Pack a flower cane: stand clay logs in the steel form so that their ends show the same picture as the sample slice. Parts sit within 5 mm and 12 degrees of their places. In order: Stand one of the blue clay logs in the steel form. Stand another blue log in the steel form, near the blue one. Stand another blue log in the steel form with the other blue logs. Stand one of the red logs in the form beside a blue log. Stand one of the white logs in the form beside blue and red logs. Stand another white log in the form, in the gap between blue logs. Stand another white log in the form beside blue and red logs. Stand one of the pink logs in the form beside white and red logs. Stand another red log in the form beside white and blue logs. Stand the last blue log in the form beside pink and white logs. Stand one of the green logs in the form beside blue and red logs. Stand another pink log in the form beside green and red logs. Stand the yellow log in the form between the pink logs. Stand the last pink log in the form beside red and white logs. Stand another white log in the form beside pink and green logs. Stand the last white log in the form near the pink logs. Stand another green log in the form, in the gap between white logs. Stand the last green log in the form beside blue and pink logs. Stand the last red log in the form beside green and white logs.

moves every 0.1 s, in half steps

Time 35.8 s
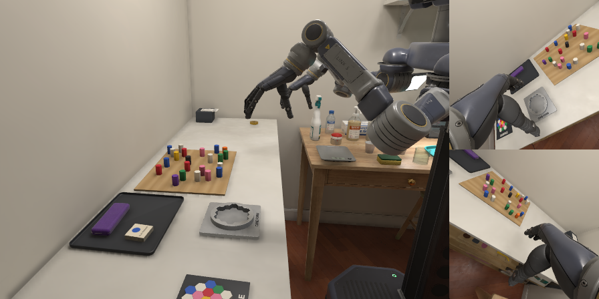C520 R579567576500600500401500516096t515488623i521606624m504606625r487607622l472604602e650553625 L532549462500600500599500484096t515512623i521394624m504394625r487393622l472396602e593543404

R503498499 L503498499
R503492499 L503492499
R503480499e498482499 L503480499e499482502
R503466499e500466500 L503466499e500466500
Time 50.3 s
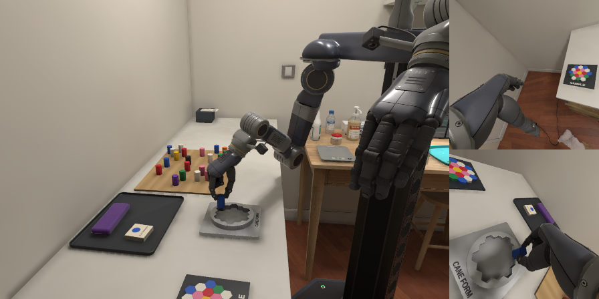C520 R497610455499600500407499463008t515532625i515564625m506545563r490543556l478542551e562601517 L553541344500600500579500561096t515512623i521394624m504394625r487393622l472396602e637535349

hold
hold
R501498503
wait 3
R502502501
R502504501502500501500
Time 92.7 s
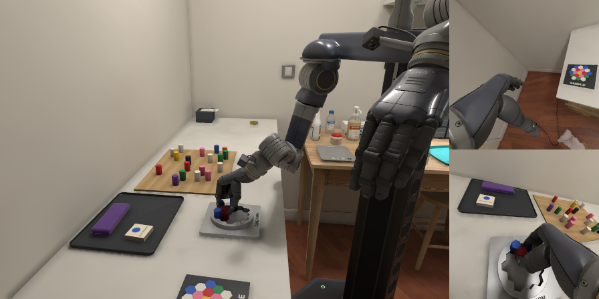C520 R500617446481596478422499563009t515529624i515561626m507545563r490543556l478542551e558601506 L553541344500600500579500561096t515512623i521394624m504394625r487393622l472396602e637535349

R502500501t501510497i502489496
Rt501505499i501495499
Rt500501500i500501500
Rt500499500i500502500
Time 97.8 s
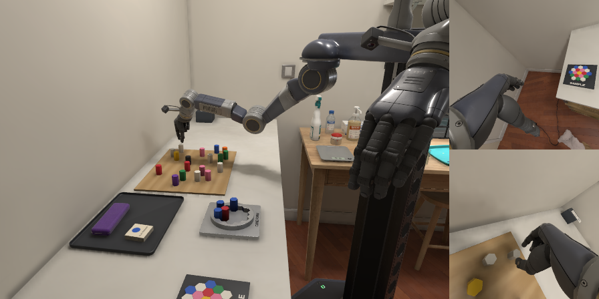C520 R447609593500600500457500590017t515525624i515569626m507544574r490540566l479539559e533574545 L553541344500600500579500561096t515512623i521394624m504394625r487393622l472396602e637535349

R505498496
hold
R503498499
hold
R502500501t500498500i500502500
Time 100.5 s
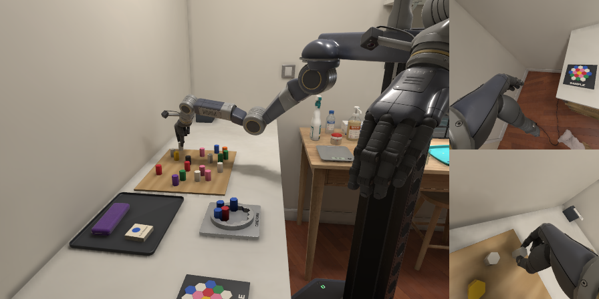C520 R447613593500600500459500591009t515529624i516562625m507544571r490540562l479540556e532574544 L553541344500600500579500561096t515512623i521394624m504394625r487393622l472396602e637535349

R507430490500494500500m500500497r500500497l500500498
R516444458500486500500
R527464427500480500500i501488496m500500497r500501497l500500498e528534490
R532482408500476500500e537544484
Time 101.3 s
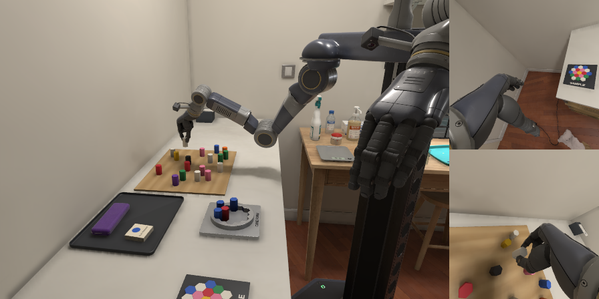C520 R457600563500600501433499575009t515530624i515561626m507544564r490542557l478541552e544587537 L553541344500600500579500561096t515512623i521394624m504394625r487393622l472396602e637535349

R534502401498470499500m500501499r499501499l500501499
R534500401498468499500e532526478
R534500401500466500500
R535500403500468500500
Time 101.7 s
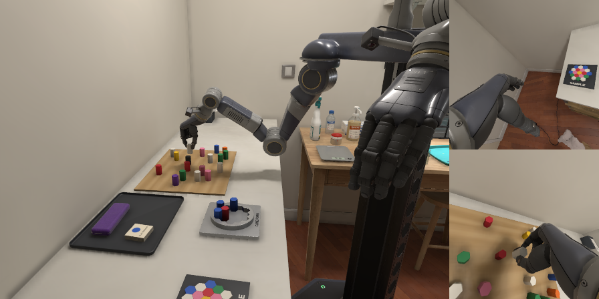C520 R464601542499600501418499557009t515530624i515561626m507545563r490542556l478542551e551594531 L553541344500600500579500561096t515512623i521394624m504394625r487393622l472396602e637535349

R534500401498468499500
R534500401499466497500
R533500402498466499500
R533500402498466499500e517510485
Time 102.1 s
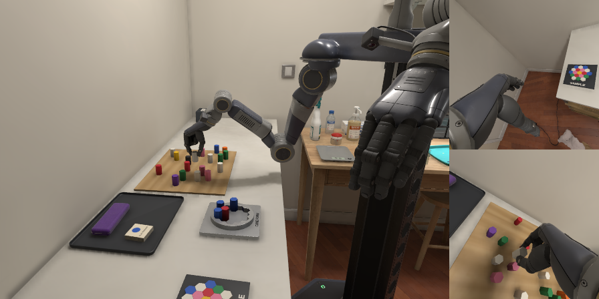C520 R472601520500600500406499534009t515530624i515561626m507545563r490542556l478542551e556598525 L553541344500600500579500561096t515512623i521394624m504394625r487393622l472396602e637535349

R535500403500466500500e513508487
R535498403500468500500e510506485
R533498402498468499500
R532500404498468499500
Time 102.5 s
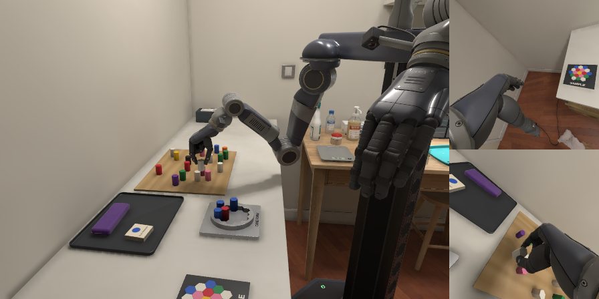C520 R479601498500600501400500509009t515530624i515561626m507545563r490542556l478542551e559599522 L553540344500600500579500561096t515512623i521394624m504394625r487393622l472396602e637535349

R534500405500470500500
R534500405500470500500
R533498402498470499500
R533498402498472499500e476494493
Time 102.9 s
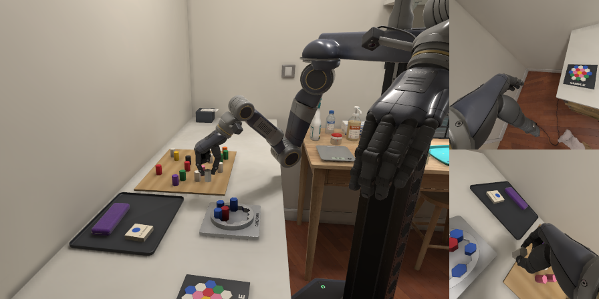C520 R486601476500600501401500486009t515530624i515561626m507545563r490542556l478542551e558600518 L553541344500600500579500561096t515512623i521394624m504394625r487393622l472396602e637535349

R533500407500474500500e471492493
R531500413499476502500e469492489
R530500419497480501500
R525504433498484499500
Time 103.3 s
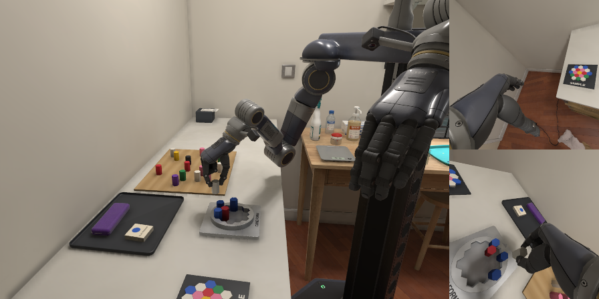C520 R493601456499600501405500469009t515530624i515561626m507545563r490542556l478542551e552598516 L553541344500600500579500561096t515512623i521394624m504394625r487393622l472396602e637535349

R519508450498488499500
R512514472498492499500
R505516489
R501510498
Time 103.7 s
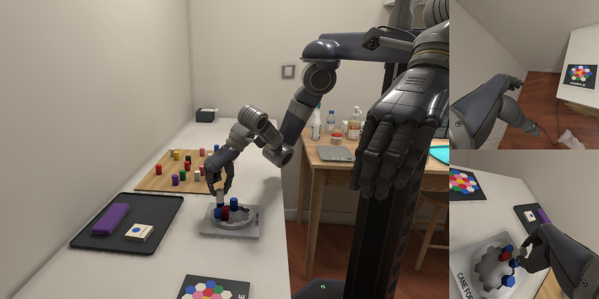C520 R496604448500600500407500463009t515530624i515561626m507545563r490542556l478542551e551598514 L553541344500600500579500561096t515512623i521394624m504394625r487393622l472396602e637535349

R502502501
hold
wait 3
R499500504
hold
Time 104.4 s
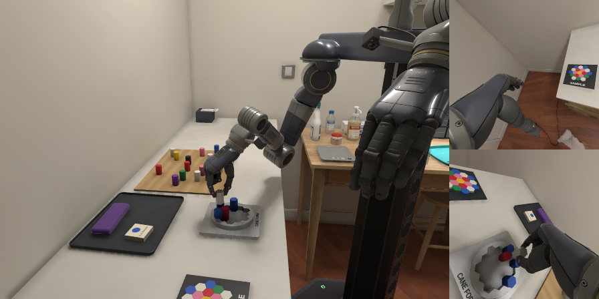C520 R495604449500600500407500463009t515530624i515561626m507545563r490542556l478542551e551598514 L553541344500600500579500561096t515512623i521394624m504394625r487393622l472396602e637535349

hold
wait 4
R501502503
R499506502499500502500
R499508502
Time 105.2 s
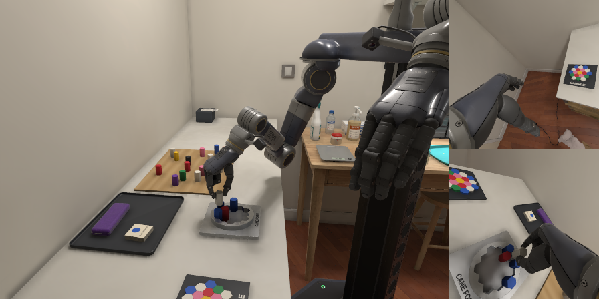C520 R495605449500600500407499463009t515530624i515561626m507545563r490542556l478542551e552598514 L553541344500600500579500561096t515512623i521394624m504394625r487393622l472396602e637535349

R501510503
R501512503
R501510503
R501510503
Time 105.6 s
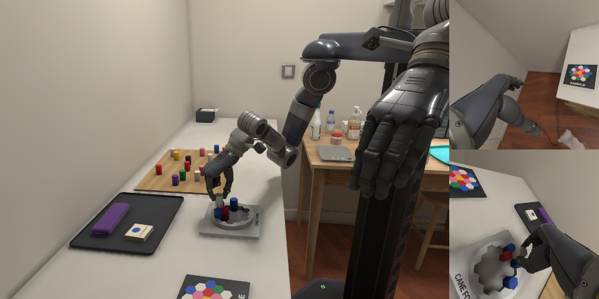C520 R495608449499600500407499463009t515530624i515561626m507545563r490542556l478542551e554599515 L553541344500600500579500561096t515512623i521394624m504394625r487393622l472396602e637535349

R502510501
R502510501
R501510503501500503500
R501510503
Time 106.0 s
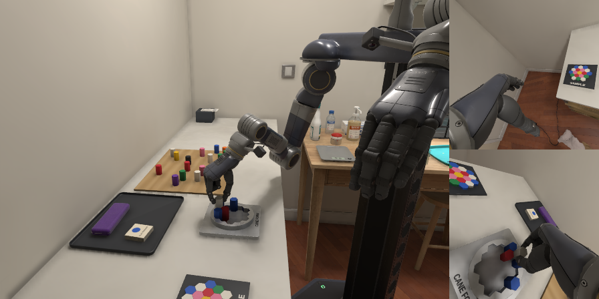C520 R495610449499600500407499463009t515530624i515561626m507545563r490542556l478542551e557600514 L553541344500600500579500561096t515512623i521394624m504394625r487393622l472396602e637535349

R502510501
R502510501
R502510501
R502510501
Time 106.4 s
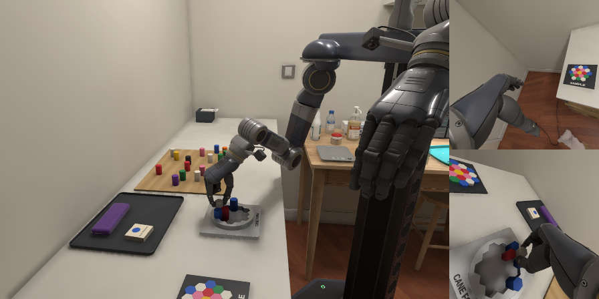C520 R495613449498600500407499463009t515530624i515561626m507545563r490542556l478542551e559601514 L553541344500600500579500561096t515512623i521394624m504394625r487393622l472396602e637535349

R501510503
R501512503
R501512503
R501510503
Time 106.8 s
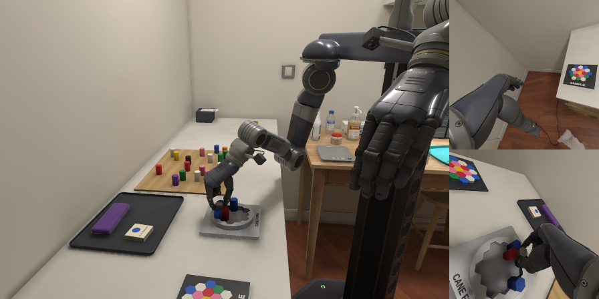C520 R495615449499600500407499463009t515529624i515561625m507545563r490542556l478542551e561601514 L553541344500600500579500561096t515512623i521394624m504394625r487393622l472396602e637535349

R502508501
R502506501
hold
hold
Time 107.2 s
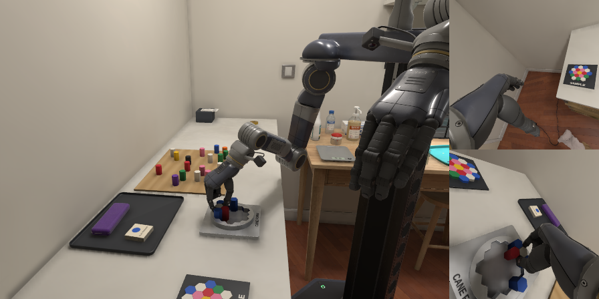C520 R495617449499600500407499463009t515529624i515561625m507545563r490542556l478542551e563602514 L553541344500600500579500561096t515512623i521394624m504394625r487393622l472396602e637535349

Rt501511497i502489497
Rt501505499i501495499
Rt500499500i500501500
Rt500498500i500501500
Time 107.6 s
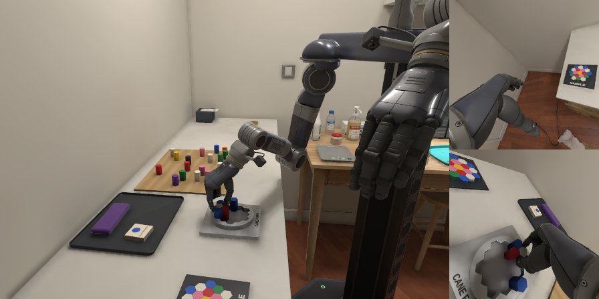C520 R495617449498600500407499463011t515528624i515563626m507545563r490542556l478542551e563602514 L553541344500600500579500561096t515512623i521394624m504394625r487393622l472396602e637535349

Rt500497500i500502500
Rt500496500i500503500
Rt500495500i500507500m500499503r500499502l500499502
Rt500497500m500498504r500499504l500499503
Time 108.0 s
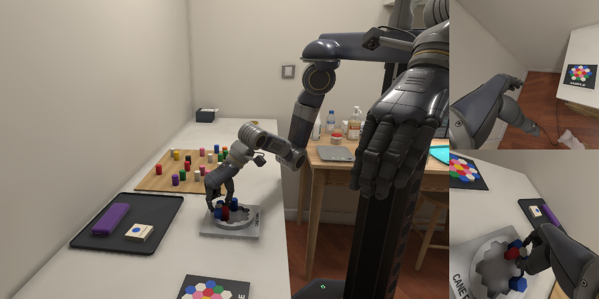C520 R495617449498600500407499463018t515524624i515568626m507544564r490542557l478541552e563602514 L553541344500600500579500561096t515512623i521394624m504394625r487393622l472396602e637535349

Rm499498507r501497505l501498506
Rm499499507r500499506l501499504
Rm499500506l500500503
R501486503m500501504r500501503l500500502
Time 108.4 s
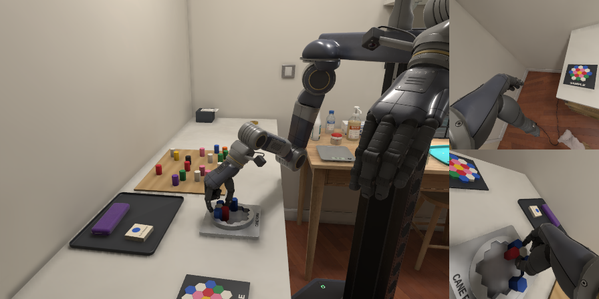C520 R495616449499600500407499463019t515523624i516571626m506543572r490540564l478540557e563602514 L553541344500600500579500561096t515512623i521394624m504394625r487393622l472396602e637535349

R501468503r500500502e467490507
R501452513500504500500r500500502
R500442529498512499500m500500501l500500501
R497454555497520498500
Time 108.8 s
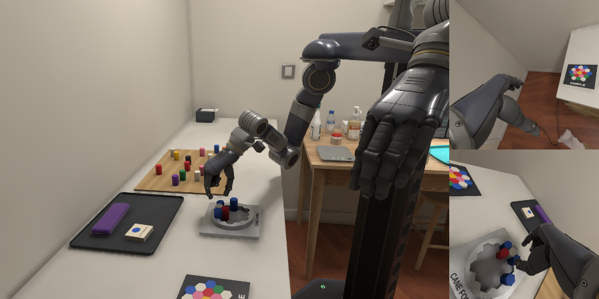C520 R495606453498600499405498468020t515523624i516571626m506543574r490540566l478540558e556600515 L553541344500600500579500561096t515512623i521394624m504394625r487393622l472396602e637535349

R494478585494528498500
R492496600492534497500
R492500600494536498500l501499501
R493500594494536498500
